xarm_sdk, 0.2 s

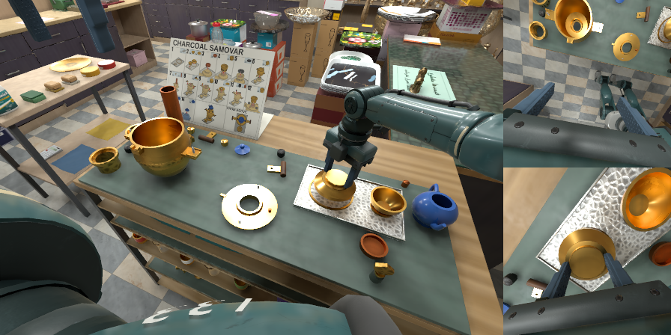R 585 -11 82, -1 -1 -100, -56 -83 1, 60. L 319 382 436, 0 0 -100, 0 -100 0, 110. Base. Head 23 44. Camera 105 32 520, 66 28 -70, 39 -92 0
right.set_servo_cartesian([584.7, -10.7, 82.4, 179.4, 0.1, -34.2])
right.set_gripper_position(460)
left.set_servo_cartesian([318.5, 381.8, 435.9, 180.0, 0.0, 0.0])
left.set_gripper_position(850)
base.move(0.0, 0.0, 0.0)
head.move(23.2, 44.0)

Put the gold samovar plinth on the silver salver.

right.set_servo_cartesian([579.1, -7.6, 74.4, 179.0, 0.4, -34.3])
right.set_gripper_position(387)
left.set_servo_cartesian([317.9, 381.6, 435.8, 180.0, 0.0, 0.0])
base.move(-0.2, -0.1, 0.0)
